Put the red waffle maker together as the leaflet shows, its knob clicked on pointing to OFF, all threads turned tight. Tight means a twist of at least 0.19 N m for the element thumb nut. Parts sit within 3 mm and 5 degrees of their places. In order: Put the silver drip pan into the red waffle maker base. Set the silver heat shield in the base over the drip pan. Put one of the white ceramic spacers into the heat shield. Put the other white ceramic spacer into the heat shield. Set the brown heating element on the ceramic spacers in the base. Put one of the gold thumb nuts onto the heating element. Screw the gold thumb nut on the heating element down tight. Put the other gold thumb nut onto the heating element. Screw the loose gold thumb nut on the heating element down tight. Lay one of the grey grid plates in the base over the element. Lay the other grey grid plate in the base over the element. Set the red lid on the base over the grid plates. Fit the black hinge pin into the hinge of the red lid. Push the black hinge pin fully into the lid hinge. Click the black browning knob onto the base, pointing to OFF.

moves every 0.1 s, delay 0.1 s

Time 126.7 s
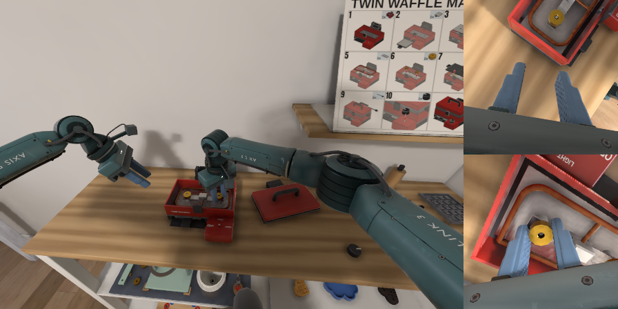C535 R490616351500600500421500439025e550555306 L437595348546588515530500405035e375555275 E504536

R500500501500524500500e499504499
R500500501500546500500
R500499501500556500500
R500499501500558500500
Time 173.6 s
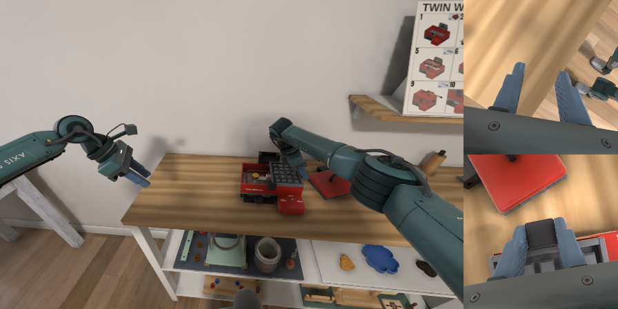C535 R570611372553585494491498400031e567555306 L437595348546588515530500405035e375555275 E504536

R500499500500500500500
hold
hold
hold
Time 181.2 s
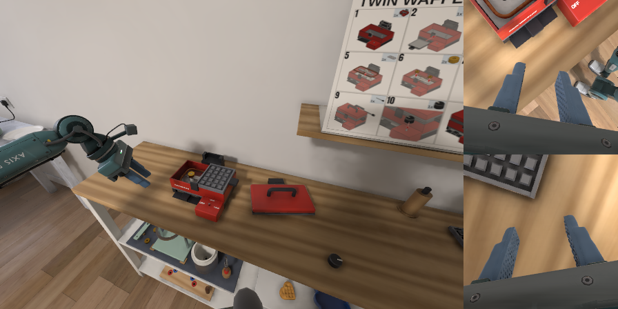C535 R656615297541591503522493403052e634542224 L437595348546588515530500405035e375555275 E504536

hold
hold
hold
hold
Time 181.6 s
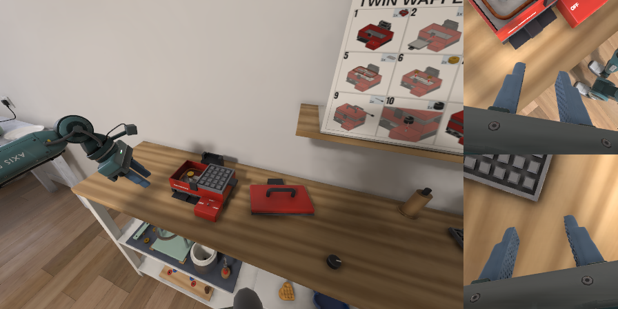C535 R656615297541591503522493403052e634542224 L437595348546588514530500405035e375555275 E504536

R513503498500506498500
R527507496501512497500
R539510497501517495500
R548511499502520493500
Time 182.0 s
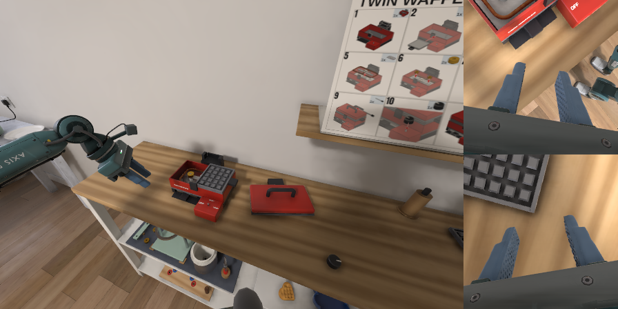C535 R661617296543590500513494401052e634543226 L437595348546588515530500405035e375555275 E504536

R552510505502520493500
R552508511502518493500
R549505518502514493500
R545503522502511494500
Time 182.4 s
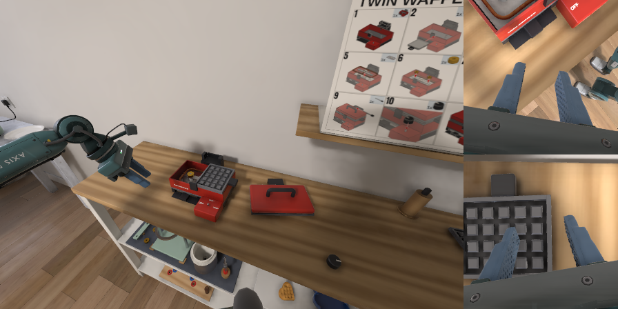C535 R683621298550586488484496401052e634548237 L437595348546588515530500405035e375555275 E504536

R535501521502508495500
R525500518501504497500
R514498511501502498500
hold
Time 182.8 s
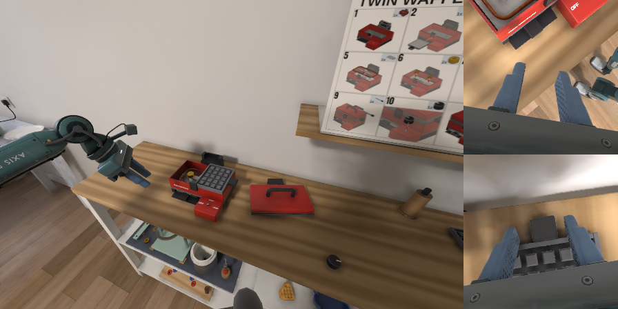C535 R699622305553583483471499404052e629556255 L437595348546588515530500405035e375555275 E504536

hold
hold
R498506496
R497512492
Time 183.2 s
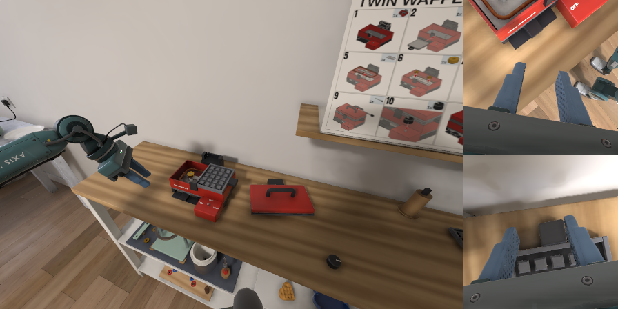C535 R700622306554583483470500405052e628556257 L437595348546588515530500405035e375555275 E504536

R498514493500501500500
R500513496
R500508499
hold
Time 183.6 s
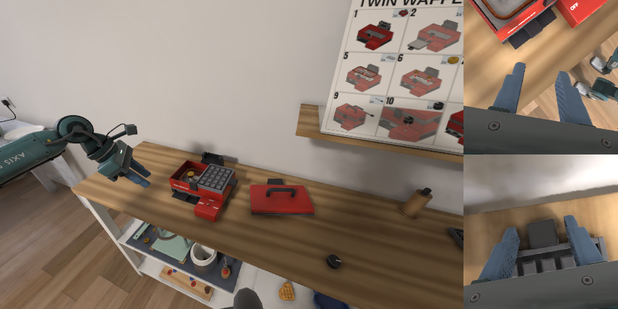C535 R699627304554583483469500405052e628558255 L437595348546588515530500405035e375555275 E504536

R500500500
hold
R500500500500500500460
R500500500500500500460
R500500500500500500460
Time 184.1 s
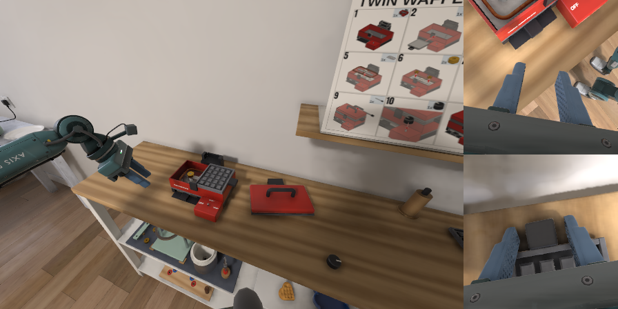C535 R699628304554583483469500405051e628558255 L437595348546588514530500405035e375555275 E504536

R500500500500500500460
R500500500500500500467
hold
R498499500499499501500
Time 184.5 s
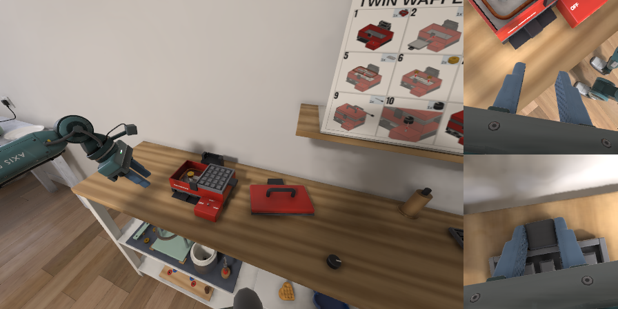C535 R699628304554583483469500405031e628558255 L437595348546588514530500405035e375555275 E504536

R489493497499498502500
R477487493499496503500
R462489488498494504500
R449495485497491506500
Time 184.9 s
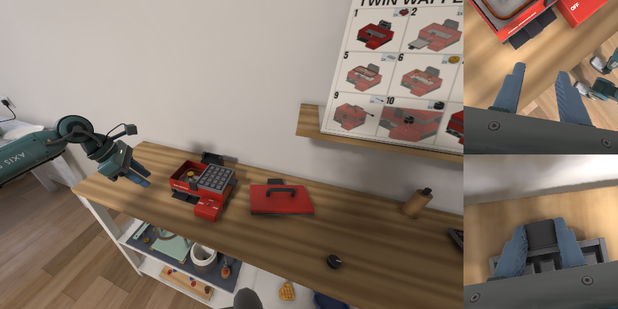C535 R694625302553584484473498404031e630555249 L437595348546588514530500405035e375555274 E504536

R442498483496490507500
R440499482496490507500
R439499482496489507500
R439499482496489507500
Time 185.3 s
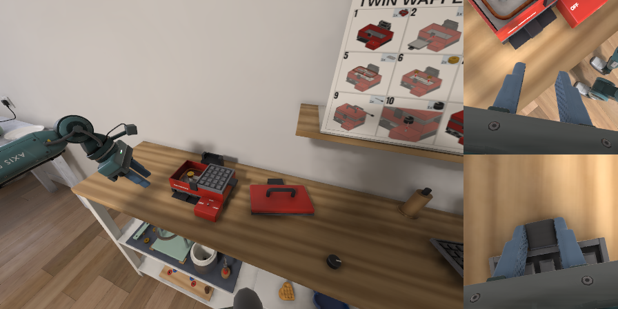C535 R671624296548587487488492401031e634548235 L437595348546588514530500405035e375555275 E504536

R439499483496488507500
R439499485496487508500
R438497491496485508500
R437495497496483509500
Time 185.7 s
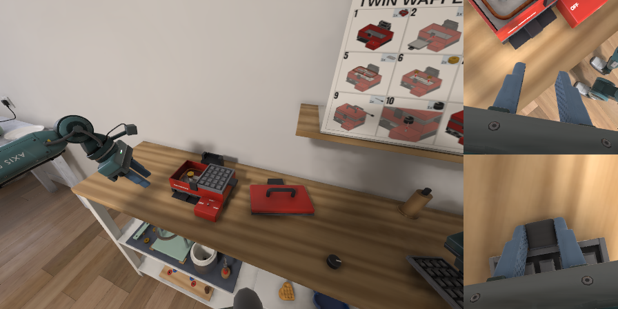C535 R641624289541591491511486402031e634544227 L437595348546588514530500405035e375555275 E504536

R437494504496479510500
R438493510496476511500
R440492517497473511500
R443490523498471511500e498509528
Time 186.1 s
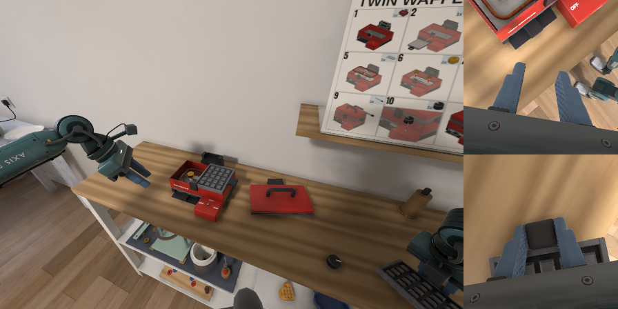C535 R614621292529596498544484412031e634547233 L437595348546588514530500405035e375555275 E504536

R446489528498470510500
R449488531500470509500
R450489531501470509500
R452489532502470509500
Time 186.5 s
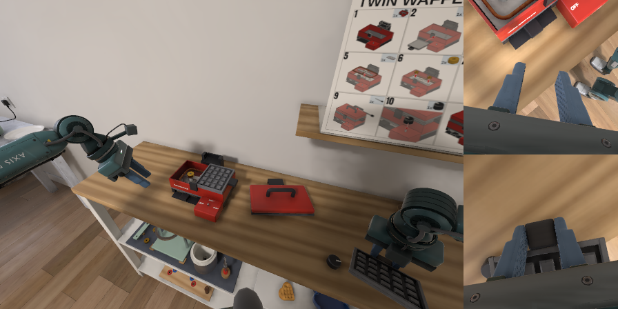C535 R594618303516598505577491437031e632550244 L437595348546588514530500405035e375555275 E504536

R452489532503470508500
R451488532505470507500e486506535
R452487532506470506500e485503534
R454488530507471505500e483504532
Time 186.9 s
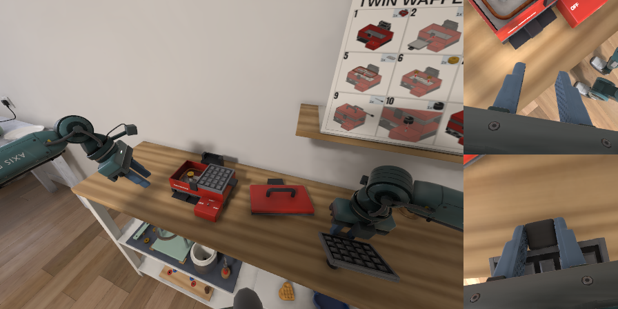C535 R572613318500599514597503478031e627554260 L437595348546588514530500405035e375555275 E504536

R462490525506476504500e485503526
R472492519505482503500
R484495510503491502500
R494498503501497501500
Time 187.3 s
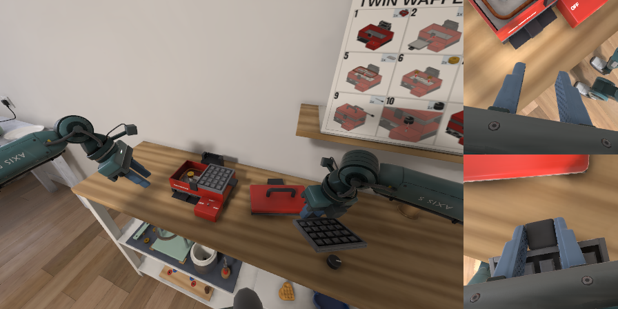C535 R555609329488597521598509515031e621556271 L437595348546588514530500405035e375555274 E504536

hold
hold
hold
B500503500
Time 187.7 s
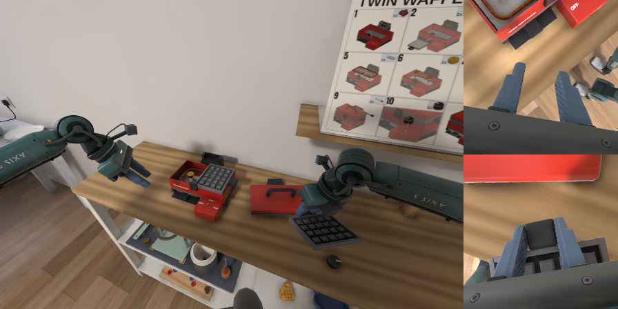C535 R554608330487597522598510518031e620556272 L437595348546588514530500405035e375555275 E504536

B501508500
B502514500
B502519500
R500499500 B503524500
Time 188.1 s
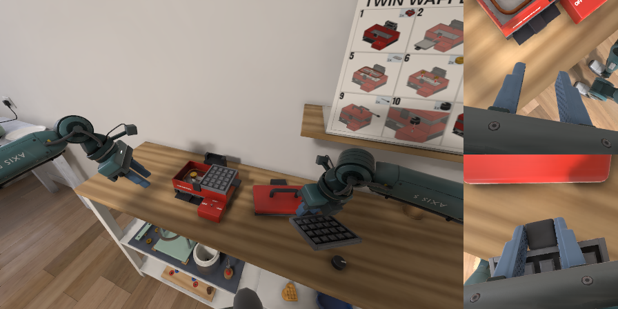C535 R554609330487597522598510518031e621556272 L437595348546588514530500405035e376555274 E504536

B503528500
B504532501
B504534501
R499499500499500500500 B504535500
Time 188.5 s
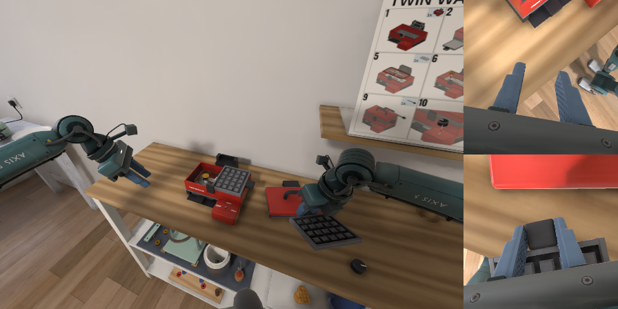C535 R554608330487597522598510518031e622556271 L437595348546588515530500405035e377555274 E504536

B504535500
B504534500
B504532500
B503529500
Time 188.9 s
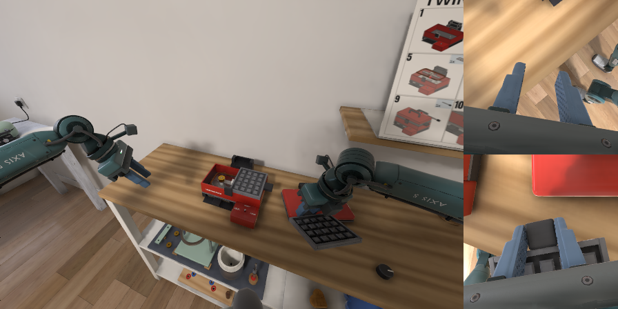C535 R554608330487597521598510518031e622556272 L437595348546588514530500405035e377555274 E504536

B503525501
B502521501
B502516500
B501510500
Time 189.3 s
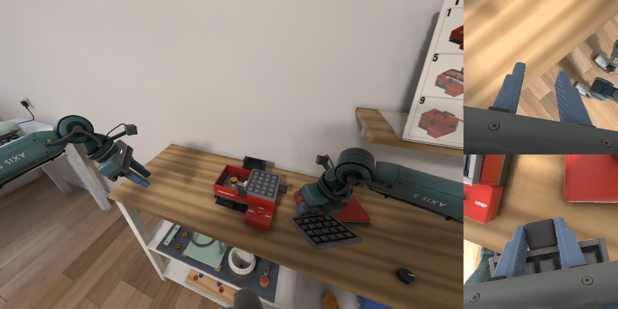C535 R554608330487597521598510518031e621556272 L437595348546588514530500405035e376555274 E504536

hold
hold
hold
hold
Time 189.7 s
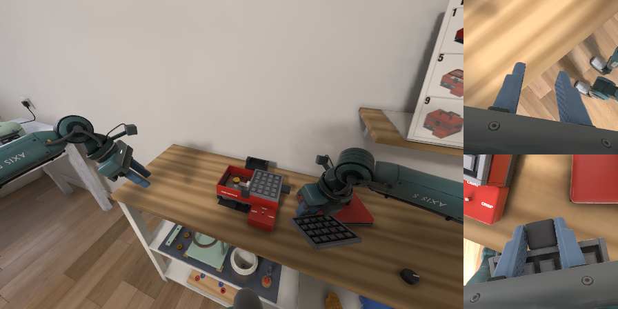C535 R554608330486597521598510518031e620556272 L437595348546588514530500405035e374555275 E504536

hold
hold
hold
R486492496500498500500
R470485492500495501500
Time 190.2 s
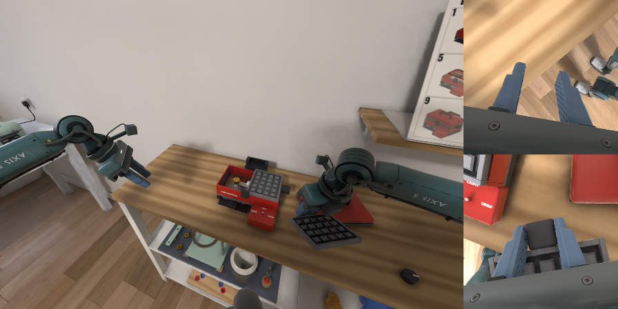C535 R554608330486597521598510518031e620556272 L437595348546588514530500405035e375555275 E504536

R455480493501489502500
R447479497503482503500
R447482506506475505500
R454486513507471506500
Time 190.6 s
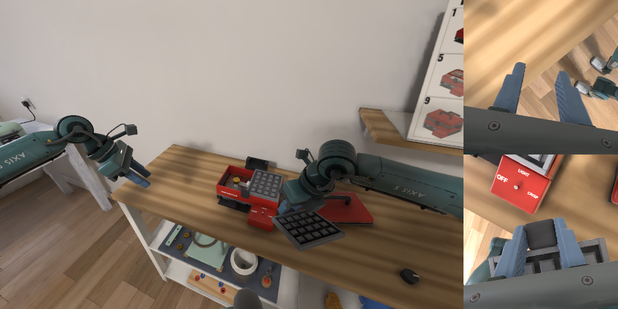C535 R536601328480596521593512534031e613556282 L437595348546588514530500405035e375555275 E504536

R461491519509470506500
R465494525511471507500
R464498534511473506500
R462500543512475505500e469505520
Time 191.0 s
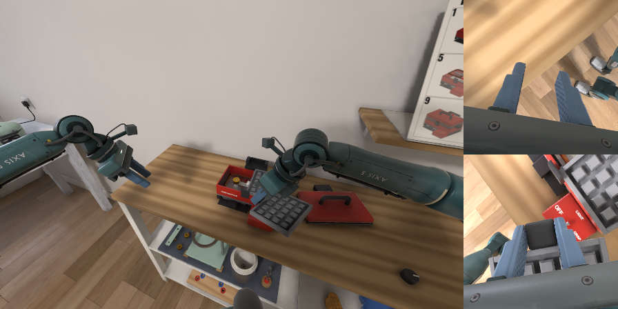C535 R518597336462590521568512573031e604557290 L437595348546588515530500405035e375555275 E504536

R463502549510481504500e462503522
R466504553508487503500e456502522
R469505555506492502500
R473508554504496501500
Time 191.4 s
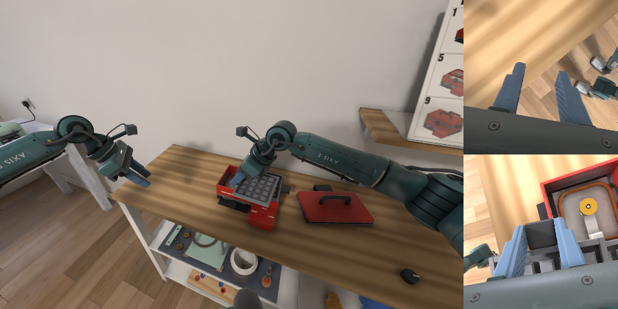C535 R502598356450584520542503591031e587559299 L437595348546588515530500405035e375555275 E504536

R481513541502498500500
R489516526
R496510513
hold
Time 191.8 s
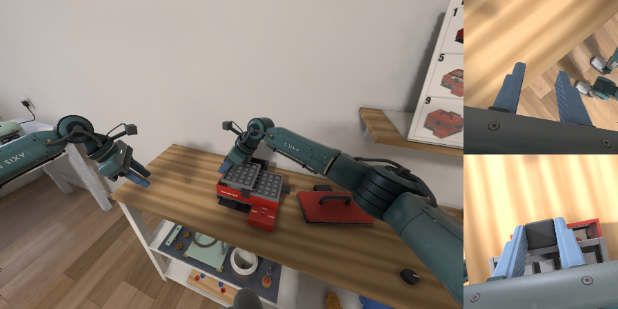C535 R492603374448583520537501593031e568560304 L437595348546588514530500405035e375555274 E504536

R501500501
hold
R501500500
hold
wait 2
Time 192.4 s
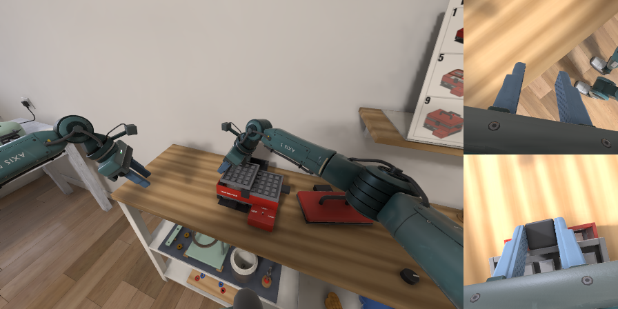C535 R492604375448583520537501593031e566560305 L437595348546588514530500405035e375555275 E504536

R501499500
hold
R501499500
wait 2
R499500500501500499500
R498500502502500499500
R496499503502500499500
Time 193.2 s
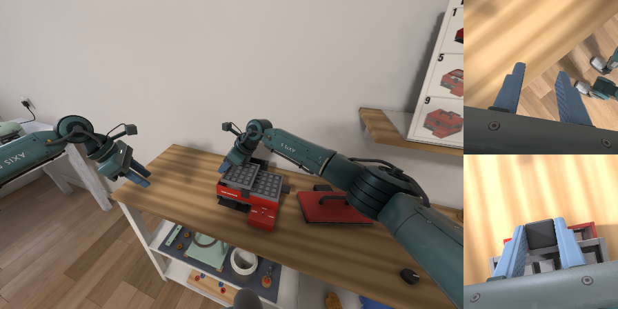C535 R492604375448583521537500593031e567560305 L437595348546588514530500405035e375555275 E504536

R496499503502500499500
R496500503
R496500503501500499500
R495500503502499499500
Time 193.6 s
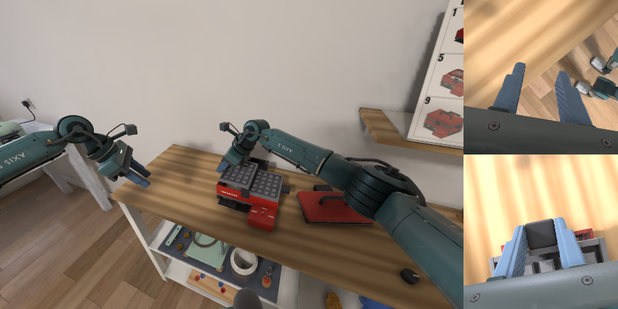C535 R491604377449583523537497593031e565560305 L437595348546588514530500405035e375555275 E504536

R496500503502500498500
R498502502502500499500
R499503501502500499500
R499505500
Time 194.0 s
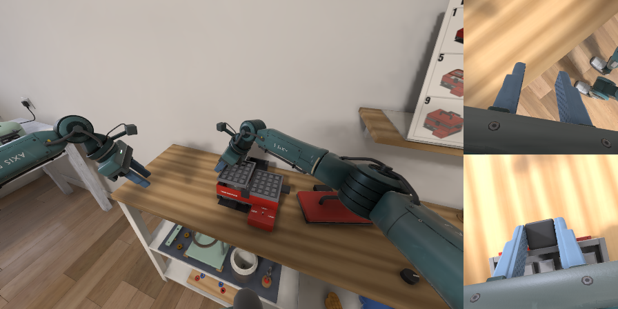C535 R489605378450583525537494593031e563560305 L437595348546588514530500405035e375555275 E504536

R499504498
R499504498499500500500
R500504498497500501500
R500504499496500501500
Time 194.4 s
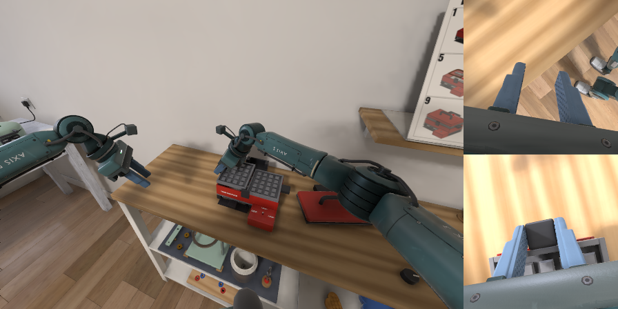C535 R488607378450583526537493593031e562561305 L437595348546588514530500405035e375555275 E504536

R500504500496500501500
R500505500
R501505500499500500500
R501505500
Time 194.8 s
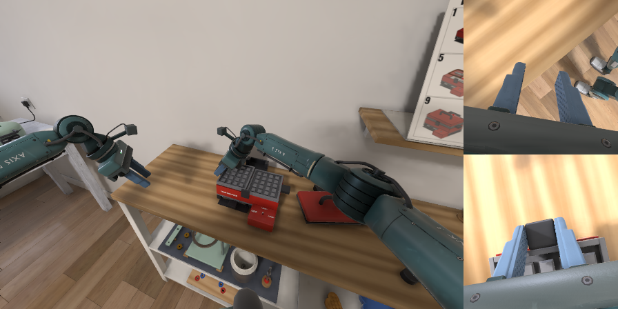C535 R488610378449583522537499593031e560562305 L437595348546588514530500405035e375555275 E504536

R500504500
R500504500
hold
R500499500500500499500
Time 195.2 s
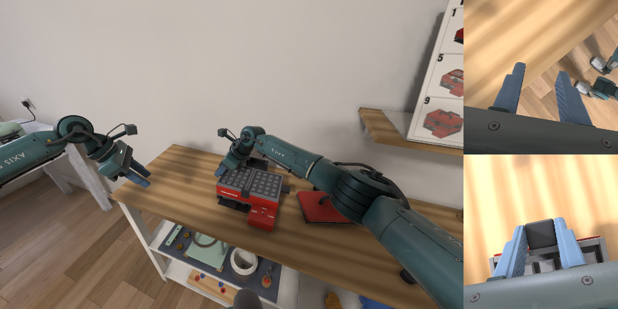C535 R488611378448583521537500593031e559562305 L437595349546588515530500405035e375555275 E504536

hold
hold
R501499500
hold
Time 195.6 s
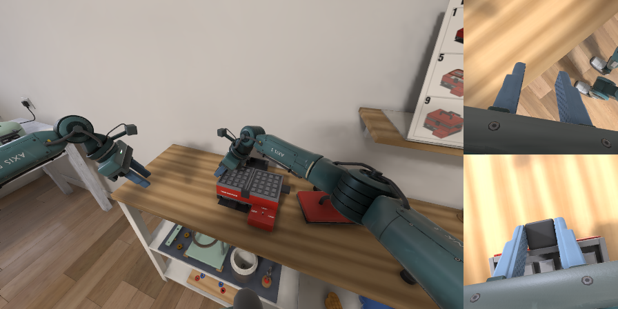C535 R488611378448583521537500593031e559562305 L437595348546588514530500405035e375555275 E504536

hold
R500500500500500500511
hold
R501501500500500500500
hold
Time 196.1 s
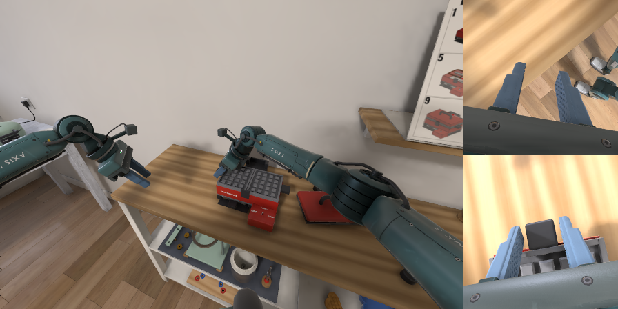C535 R488611378448583521537499593042e560562305 L437595348546588515530500405035e375555275 E504536

R500498499
R502485498
R506472494
R512470481502500499500
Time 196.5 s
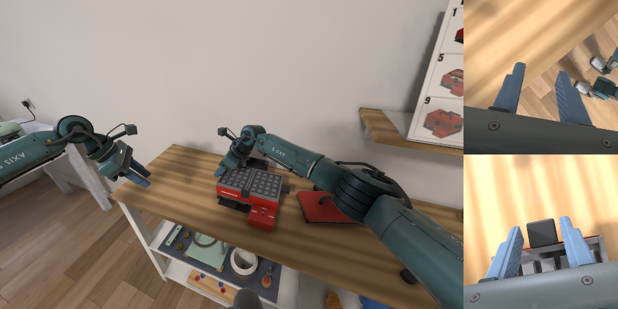C535 R489608378448583521537500593042e561561305 L437595348546588514530500405035e375555275 E504536

R519476468503500498500
R532486465504499496500
R546496468505498494500
R555504472505498493500
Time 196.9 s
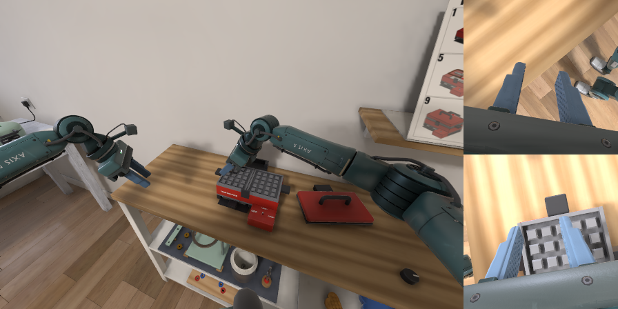C535 R498597367451584525537493593042e580558302 L437595348546588514530500405035e375555275 E504536

R558508476505498492500
R558509479505498492500
R559509480505498492500
R559509481505498492500
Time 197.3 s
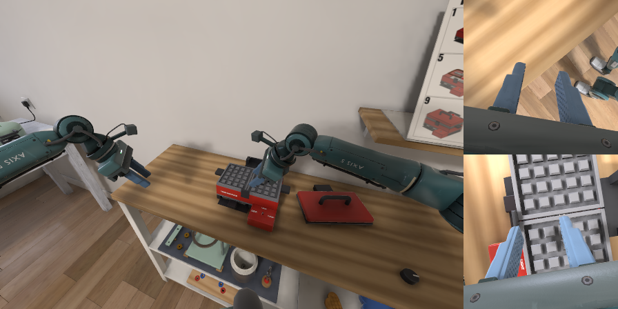C535 R522600355460586532533481593042e602557291 L437595348546588514530500405035e375555275 E504536

R559509482505498491500
R560508484505498490500
R561505487506498489500
R562502492506497488500
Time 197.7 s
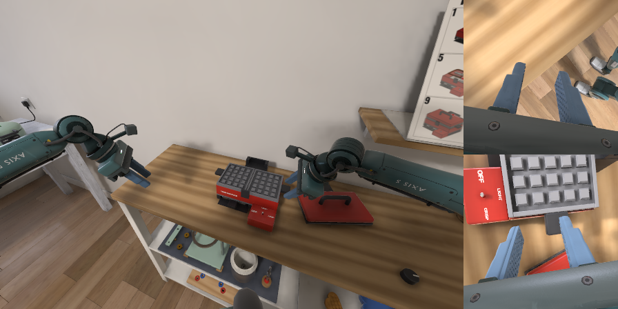C535 R548603347471588538527469591042e619555275 L437595348546588514530500405035e375555275 E504536

R563500496505496486500
R563495503505496483500
R561491509505495481500e509489483
R545500511504496484500e504491493
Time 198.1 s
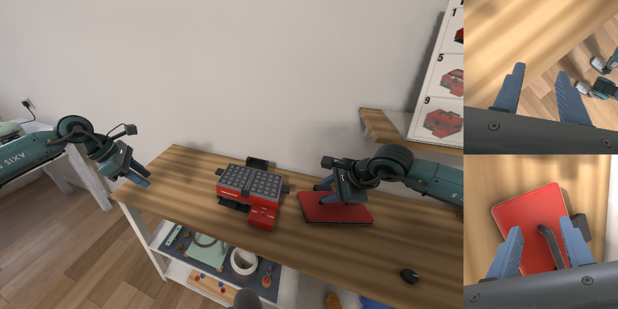C535 R576603345488589544514457589042e627552261 L437595348546588515530500405035e375555275 E504536

R526513510502498490500e500500500
R511513507501499495500
hold
hold
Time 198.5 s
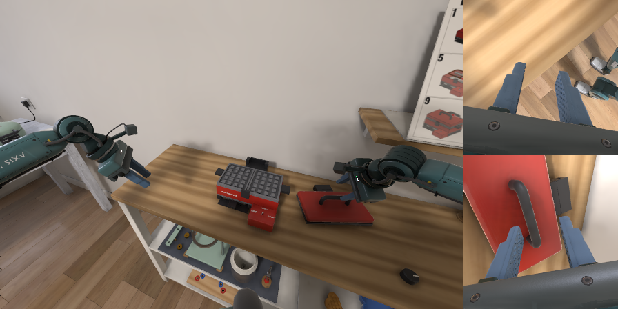C535 R590605349501588547502453588042e628550259 L437595348546588515530500405035e375555274 E504536

R499500500
R500501501500500500493
R500510501499501500500
R500522502499502500500
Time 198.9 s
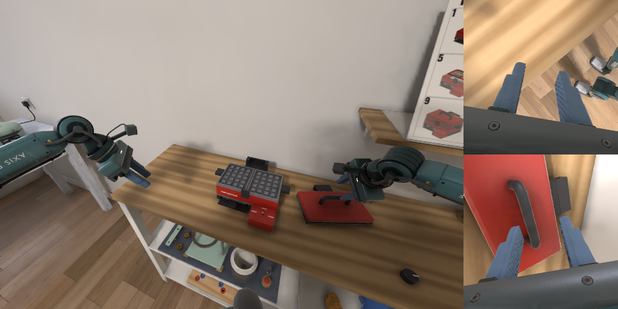C535 R590606349501588548502452588041e628551259 L437595348546588514530500405035e375555275 E504536

R501526504
R501524504500501501500
R500515502
hold
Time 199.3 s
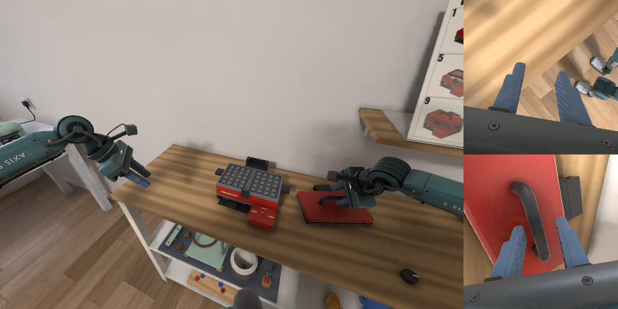C535 R590616350502588547504453588035e627554261 L437595348546588514530500405035e375555275 E504536

hold
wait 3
R499499501
hold
hold
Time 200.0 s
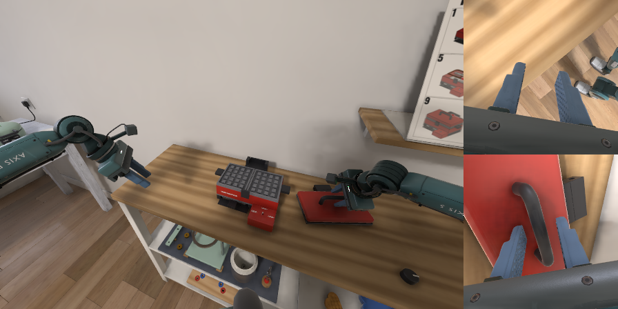C535 R590617351502588547504453588035e626555261 L437595348546588514530500405035e375555275 E504536

hold
R500500500500500500465
hold
hold
hold
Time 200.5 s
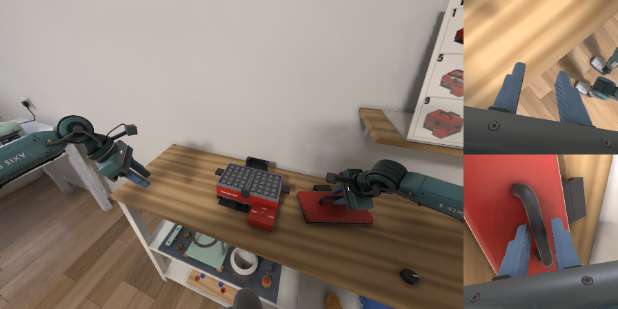C535 R590617351502588547504453588020e626555262 L437595348546588514530500405035e375555275 E504536

hold
R500500500
R499494499
R498481497
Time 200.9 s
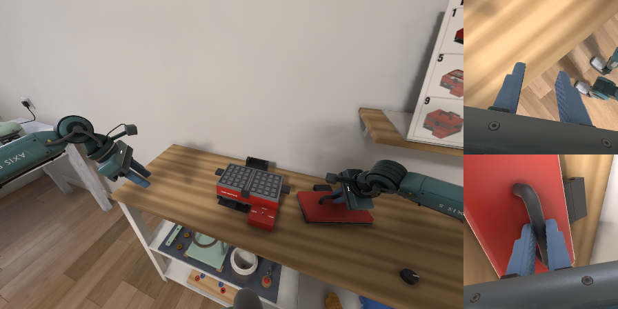C535 R590617350502589546504454588013e626555262 L437595348546588514530500405035e375555275 E504536

R494466491
R486458476
R478457466501501500500
R474460462
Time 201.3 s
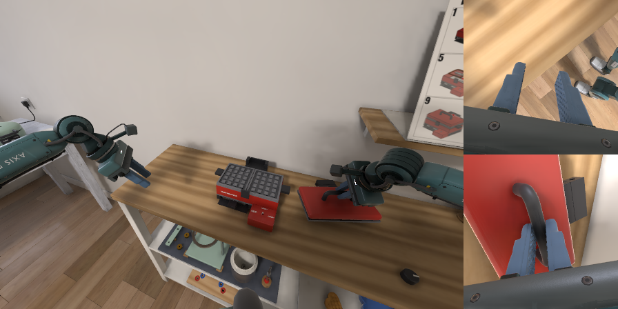C535 R585603343502589546505454589013e628551258 L437595348546588514530500405035e375555274 E504536

R471461463500502500500
R468462466500503500500
R463464470500505500500e494488518
R458467475500507500500e485487534
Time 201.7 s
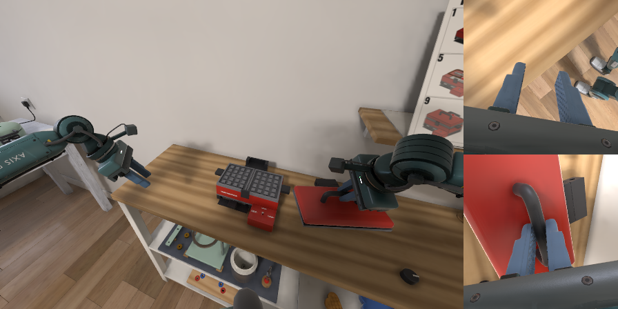C535 R572587328504589546508454588013e629547256 L437595348546588514530500405035e375555275 E504536

R452471482500509500500e476489549
R448476493501511500500e462488559
R446481504501512500500e452485561
R448489518501511500500e449478552
